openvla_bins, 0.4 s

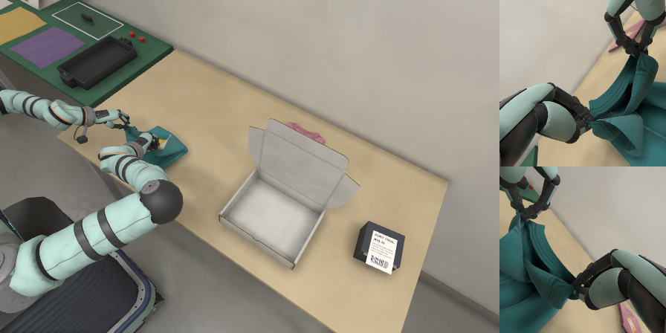R -331 -63 996, 7 26 96, 36 -90 22, 0, tips 12 40 101, 18 46 105, 3 46 104. L -443 -138 1037, 22 37 90, -79 61 -6, 0, tips 10 -41 101, 19 -43 104, 4 -46 104. Base. Camera 1745, 5 -55 -84

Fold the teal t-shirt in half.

115 150 133 150 136 124 0 128 128 128 128 128 128 128 128 128 116 149 135 140 146 121 0 128 128 128 128 128 128 128 128 128 128 128 128
